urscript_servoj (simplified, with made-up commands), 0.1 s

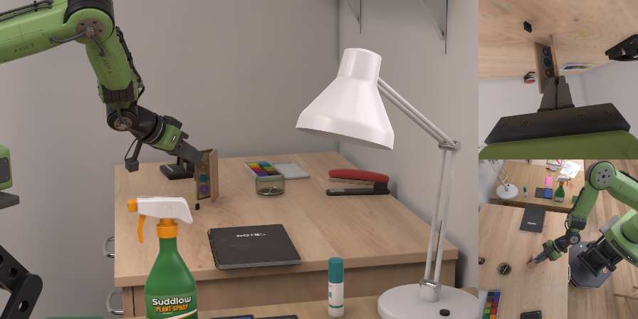R joints 59 69 38 112 0 -41 -45, 514 -226 113, 80 -19 -57, 23 97 0, 6. Torso joints 283. Camera -833 -1363 518, 78 58 -23, 59 -80 -3
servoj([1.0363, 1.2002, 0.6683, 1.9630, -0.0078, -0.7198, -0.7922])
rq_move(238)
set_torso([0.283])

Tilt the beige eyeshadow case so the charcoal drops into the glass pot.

servoj([1.0353, 1.1960, 0.6717, 1.9744, 0.0075, -0.7345, -0.7628])
rq_move(254)
